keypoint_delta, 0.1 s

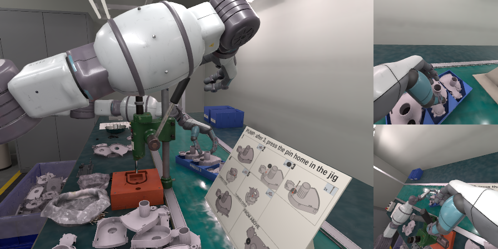R 32 30 713, -64 42 64, 77 36 53, 72, tips 21 11 153, 30 104 155, 6 104 154. L 93 375 1073, 19 81 -56, -95 1 -30, 41, tips 21 -27 153, 34 -89 155, 8 -88 154. Base. Camera 1231, 0 23 97, 100 -1 0

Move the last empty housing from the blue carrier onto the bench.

R500500499503501503496498499t500499500i500500500m500500500 L502466493497500496515499508t500505500i500495499m500494500 B500500500
